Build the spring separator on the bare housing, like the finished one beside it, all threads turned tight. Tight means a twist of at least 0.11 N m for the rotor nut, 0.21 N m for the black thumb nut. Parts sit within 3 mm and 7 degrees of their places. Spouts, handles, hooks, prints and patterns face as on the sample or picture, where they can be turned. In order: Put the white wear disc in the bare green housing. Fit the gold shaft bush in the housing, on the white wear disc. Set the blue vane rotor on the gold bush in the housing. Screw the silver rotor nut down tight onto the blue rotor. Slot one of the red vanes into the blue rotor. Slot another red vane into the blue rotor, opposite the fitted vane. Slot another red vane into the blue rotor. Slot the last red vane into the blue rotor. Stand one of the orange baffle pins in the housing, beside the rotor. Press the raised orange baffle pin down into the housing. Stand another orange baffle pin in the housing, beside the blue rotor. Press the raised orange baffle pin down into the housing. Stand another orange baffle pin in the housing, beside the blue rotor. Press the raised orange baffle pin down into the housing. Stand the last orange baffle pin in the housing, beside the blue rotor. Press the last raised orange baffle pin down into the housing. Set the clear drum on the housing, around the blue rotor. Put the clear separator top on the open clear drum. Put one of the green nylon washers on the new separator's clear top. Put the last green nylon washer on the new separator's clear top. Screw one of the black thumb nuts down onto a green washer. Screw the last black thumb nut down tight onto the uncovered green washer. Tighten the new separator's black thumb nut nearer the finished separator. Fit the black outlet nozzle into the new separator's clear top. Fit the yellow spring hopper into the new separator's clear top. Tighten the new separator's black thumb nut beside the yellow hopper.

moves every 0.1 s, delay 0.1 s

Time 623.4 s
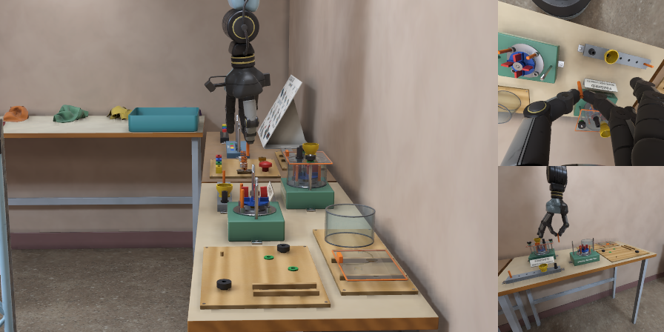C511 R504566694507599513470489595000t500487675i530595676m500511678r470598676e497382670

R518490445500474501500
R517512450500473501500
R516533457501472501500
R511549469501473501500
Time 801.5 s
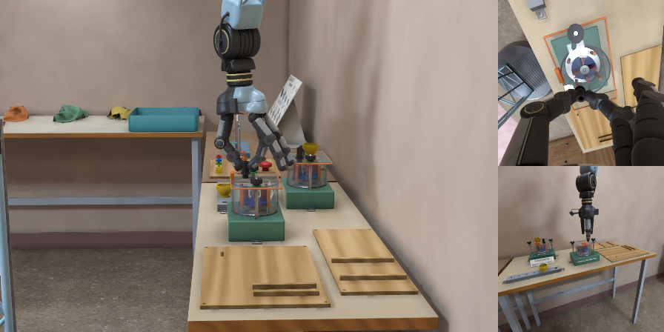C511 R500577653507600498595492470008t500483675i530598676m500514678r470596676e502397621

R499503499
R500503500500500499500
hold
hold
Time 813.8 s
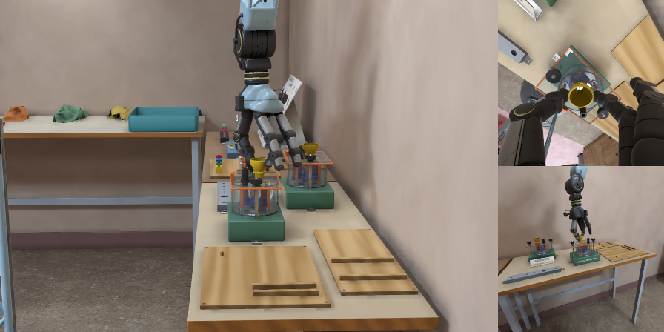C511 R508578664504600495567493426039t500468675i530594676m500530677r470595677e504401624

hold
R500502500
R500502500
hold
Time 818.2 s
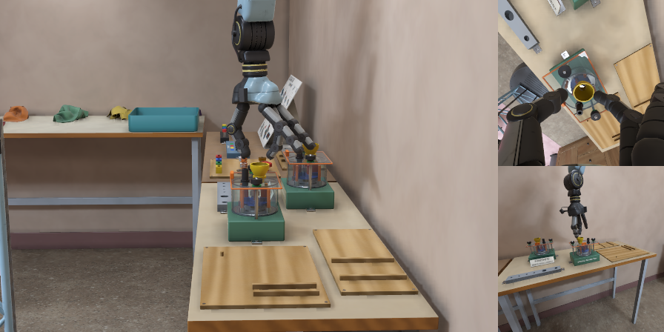C511 R507573669505600498591495458044t500465676i530625657m500532678r470624657e503394633

R497500512501466502500t500502500e499491536
R497501512500466502500t500511498i500497502m500484496r500496503e499492542
R496503513500466502500t500502500i500500499m500499500r500501500e498494546
R498502513500466502500t500508499i500499501m500490498r500499501e497495548
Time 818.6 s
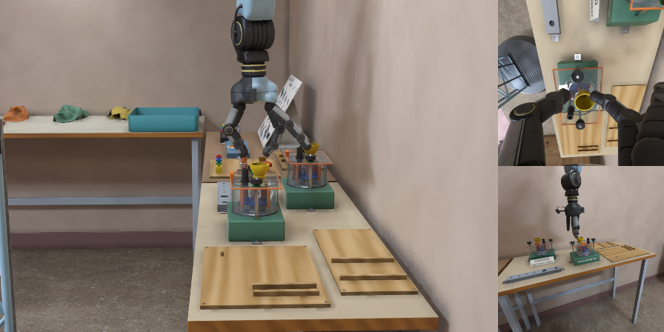C511 R506574674503600501600497507027t500472675i530622659m500522676r470622658e502391649

R498504511499467502500t500497501i500502498m500507502r500502498e496497548
R498505510499470502500i500501499r500501499e496502542
R498509507499478501500m500507502e498506530
R499510504500486500500
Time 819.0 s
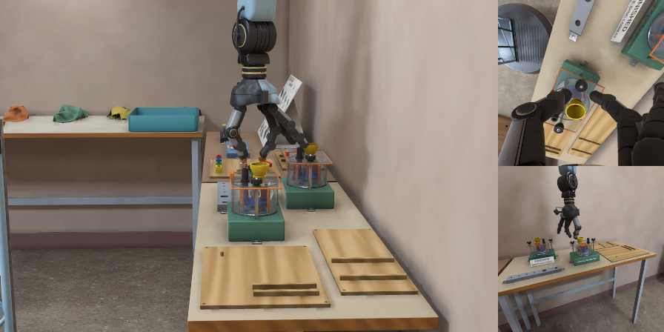C511 R505576679500600500588500547035t500470676i530624657m500528678r470625657e501391665

R499507501500493500500
hold
R500500500
hold
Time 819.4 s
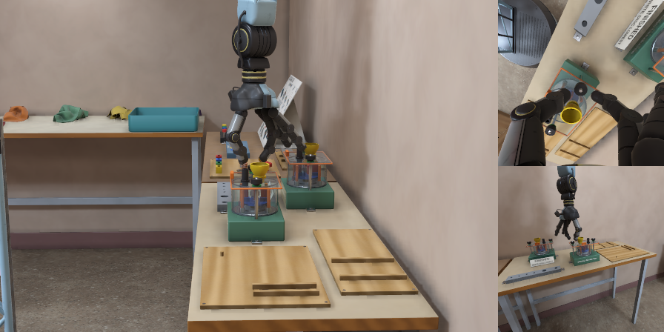C511 R505578679500600500585500553036t500469676i530624657m500529678r470625657e502393666

R500501500
R500505500500499500500
R500510501500497500500
R500511501
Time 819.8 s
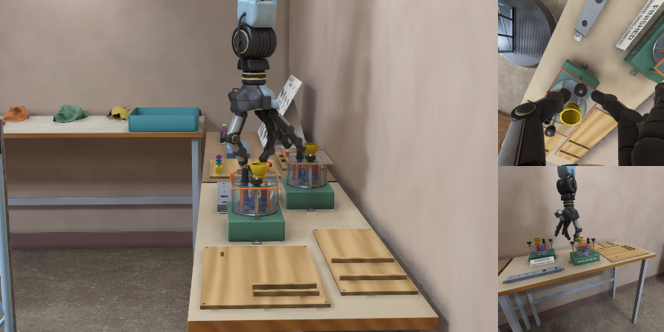C511 R505580679500600500584500555036t500469676i530624657m500529678r470625657e503395666

R500509500
hold
hold
hold
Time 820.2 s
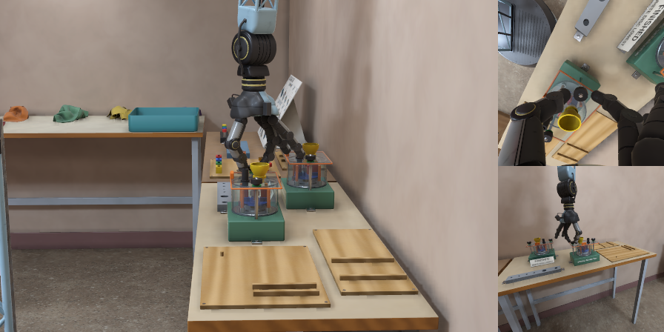C511 R505582679500600500583500555036t500469676i530624657m500529678r470625657e503398665

R500501500t500503500m500496500
Rt500504500m500495500
Rt500505500m500495500
R500500500500501500500t500504500m500495500
R500501500t500504500m500495500
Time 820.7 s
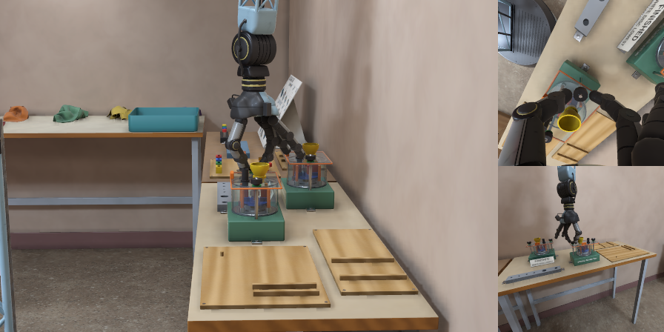C511 R505583679500600500584500555028t500473676i530624657m500524678r470625657e504398665

R500501500500502500500t500504500m500495500
R500501500500503500500t500500501m500499500
R500501500500505500500t500508497i500497503m500486495r500497503
R500501500500510500500t500517493i500494505m500474488r500493506
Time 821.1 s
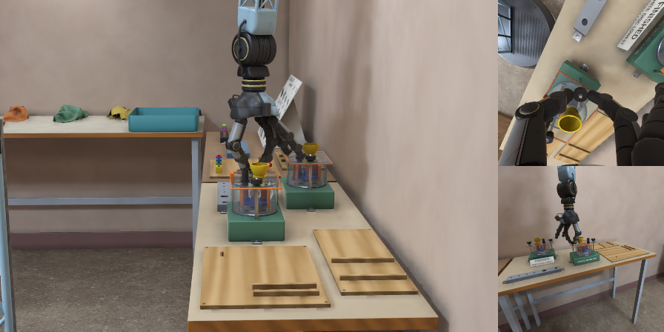C511 R505583679500600500585500552024t500474676i530624657m500521678r470625657e504398664

R500501499500516500500t500523490i500493506m500465483r500493506
R500500499500518500500i500492506m500466483r500492506
R500500500500517500500t500523491i500492506m500466483r500492506e502502487
R500500500500516500500i500492506r500492506
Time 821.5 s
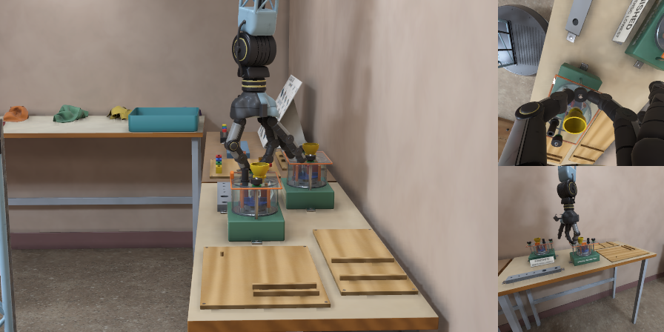C511 R505583679500600500594500533020t500476675i530616664m500520677r470616664e504399660

R500500500500515500500i500492505r500492505
R500500500500509500500i500492505r500492505
R500500500500504500500i500492505r500492505
Ri500492505r500492505
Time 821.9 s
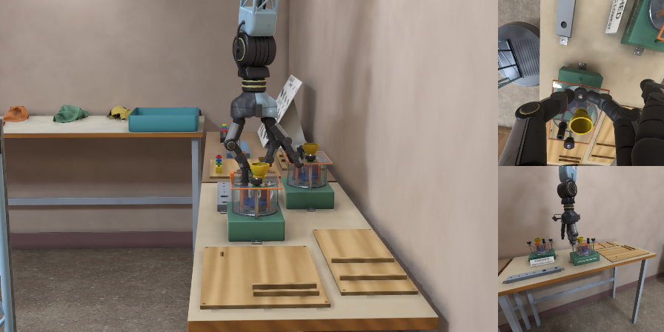C511 R505583679500600500599500517020t500476675i530606670m500520677r470606671e505400657

Ri500492504r500493504
Rt500517494i500496502m500474489r500497501
R500498500500499500500t500506498i500502499m500491497r500502499
R500497500500498500500t500499500i500505497m500500501r500505497
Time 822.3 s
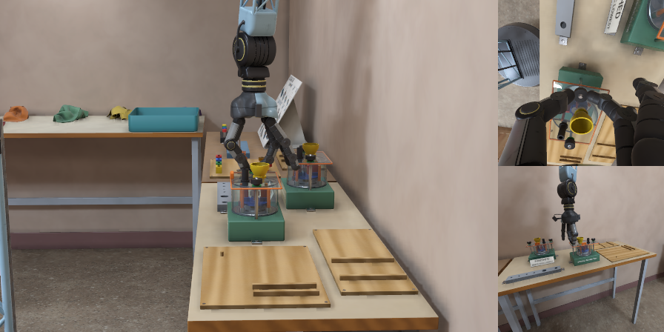C511 R505583679500600500599500517020t500476675i530599675m500520678r470599675e505399657

R500497500500494500500m500501500r500504498
R500498500500489500500
R500499500500478500500t500499500m500500499
R500499500500468500500t500497499m500502499
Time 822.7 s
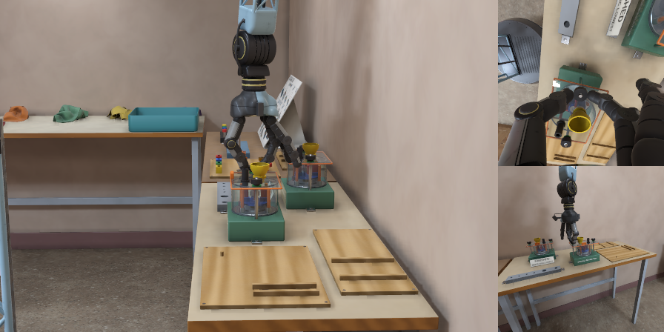C511 R505582679500600500596500529024t500475675i530603672m500522678r470604672e504398661

R500499500500466500500t500493500i500507496m500507500r500507496
R500500500500470500500i500512492r500514491
R500501499500482500500t500497500i500514491r500514490
Rt500499500i500512492r500510492
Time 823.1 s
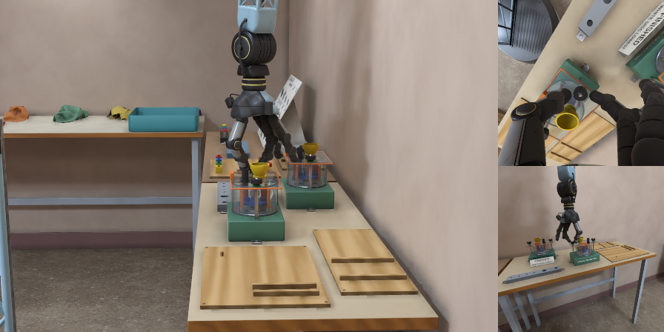C511 R505582679500600501573499568035t500469675i530612667m500528678r470614666e503397667

Ri500509493r500505496
Ri500505495r500508493
Rt500501501i500503497m500498500
Rt500504501m500495500
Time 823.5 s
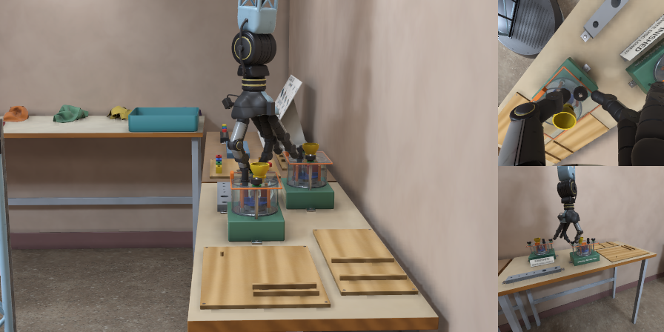C511 R505582679500600501572499569037t500469675i530620661m500529678r470620661e503397667

R500501500r500504496
Rt500505500m500495500
R500501500500501500500t500506500m500495500e501501499
R500501500t500506500m500495500e501501499
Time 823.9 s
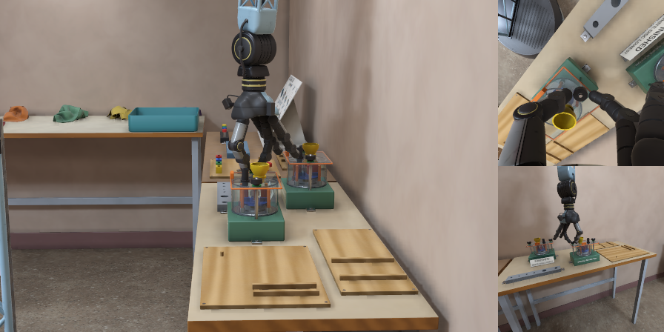C511 R505583679500600501572499569027t500473676i530621660m500523678r470621661e503398667

R500501500500501500500t500501500m500499500e501501498
R500501500500503500500t500509497i500502498m500486495r500502498e500502499
R500502500500505500500t500518493i500498501m500473488r500499501e501502497
R500502500500510500500t500524489i500494505m500465482r500495504e501502496
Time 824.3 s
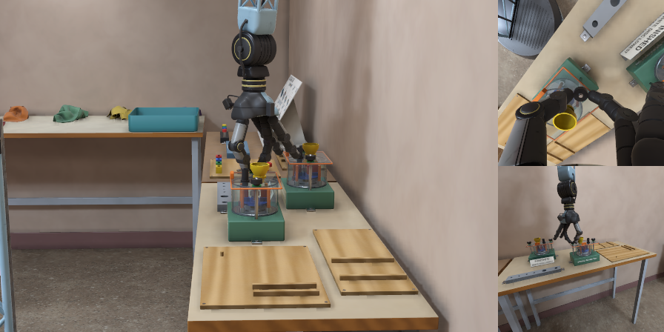C511 R505583679500600501575499567023t500475676i530620661m500521678r470619662e503398667

R500501500500517500500t500523490i500493505m500466483r500494505e502502491
R500500500500527500500t500524490i500495504m500466484r500493505e503503484
R500500500500535500500i500496503r500494505e505504474
R500500501500539500500r500494504
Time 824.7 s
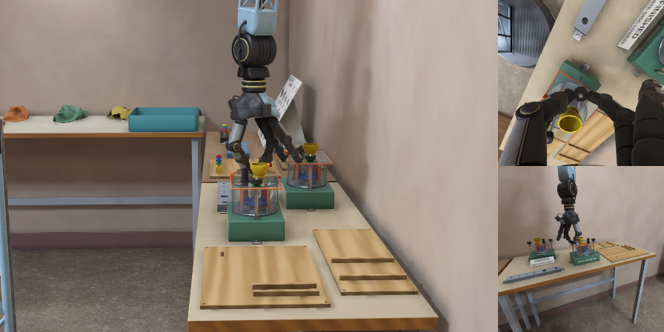C511 R505583679500600500591500542019t500477675i530609670m500519677r470612667e504399661

R500500500500540500500
R500500500500539500500e505509459
R500500499500538500500i500499500r500502498
R500500499500533500500
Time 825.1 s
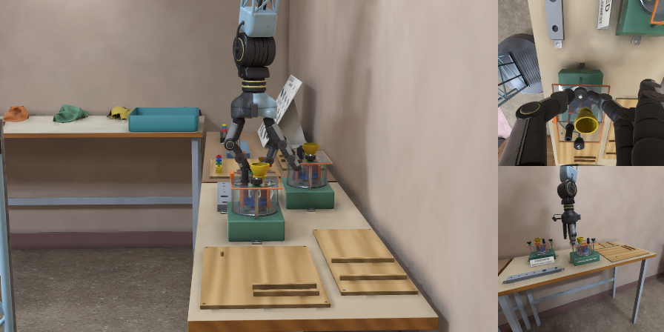C511 R505583679500600500599500487019t500477675i530609670m500519677r470603673e506402646

R499500499500526500500
R500500500500516500500i500495503
Ri500493504
R500500500
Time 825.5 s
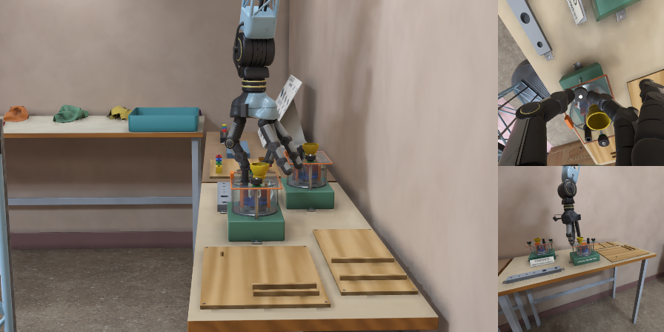C511 R505583679500600500590500457020t500477675i530605672m500520677r470602674e507404641

hold
Rt500517493i500498501m500474489r500505497
R500498500500500500500t500506498i500501500m500491497r500502499
R500497500500499500500t500499500m500500501r500501500
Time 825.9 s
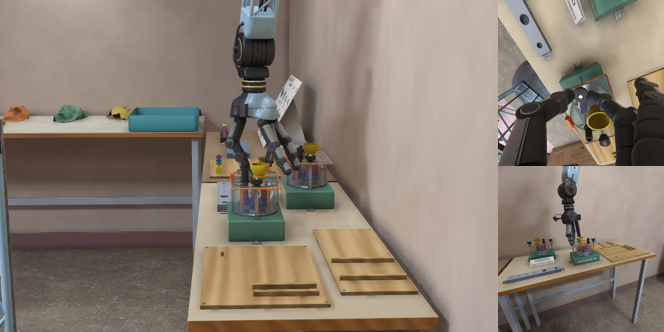C511 R505583679500600500591500458020t500476675i530601674m500520677r470603674e506404641

R500497500500495500500i500501499m500501500
R500498500500489500500r500499500
R500498500500478500500t500500499m500500499r500498501e498493515
R500498500500468500500t500497500i500505497m500503500r500504498
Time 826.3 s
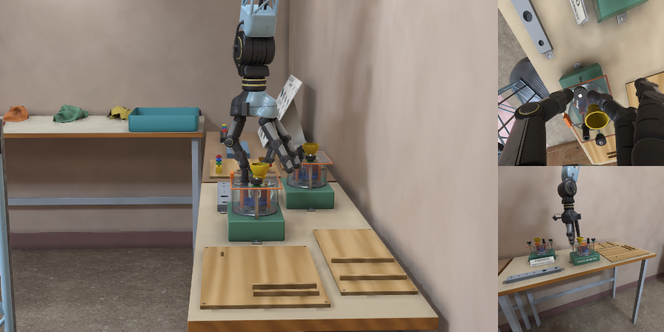C511 R505582679500600500595500469024t500475676i530601673m500522678r470602674e506402644

R500499501500463500500t500493500i500511494m500507500r500511493
R500499501500463500500t500494500i500515490r500513491
R500501500500464501500t500497500i500513491r500512491
R500501500500465501500i500509492r500509493e496496531
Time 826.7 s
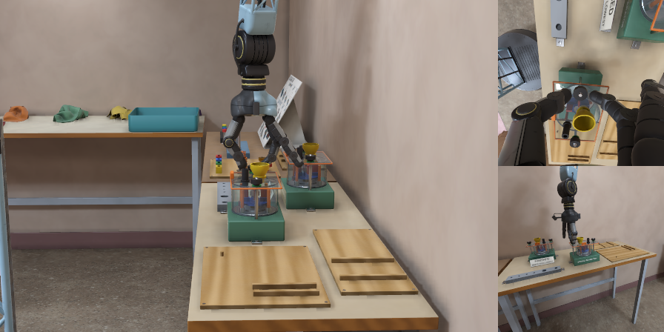C511 R505582679501600500598499521035t500469676i530614666m500528678r470610669e504398658

R500501501500468500500i500510492
R500501500500474500500i500509492r500505496
R500500499500484500500
Rr500505496
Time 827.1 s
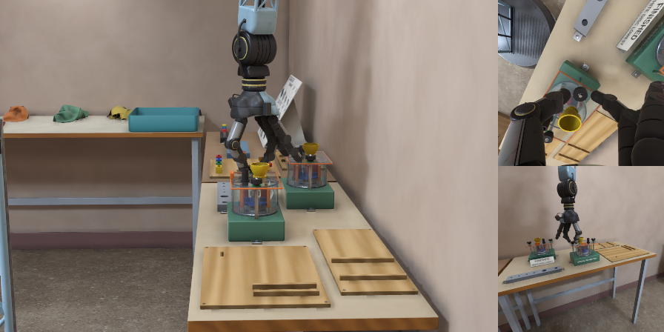C511 R505583679500600501580500559036t500469676i530621660m500528678r470615665e504398665

Rr500505496
Rr500505496
Rt500501500i500502498m500499500r500506494
R500501499t500504500m500496500
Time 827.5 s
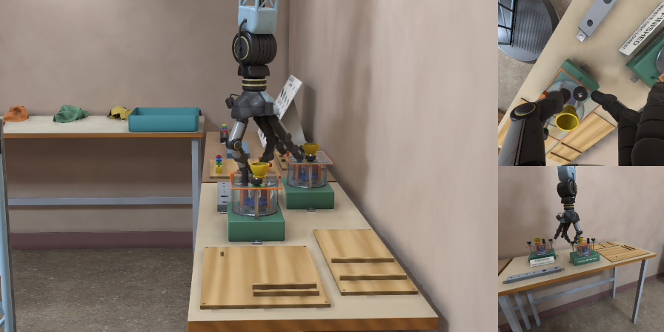C511 R505582679500600501579500561036t500469676i530622659m500528678r470621661e504398665

hold
R500501499500501500500t500504500i500503497m500496500
R500501500t500504500m500496500
R500501500500501500500t500504500m500496500
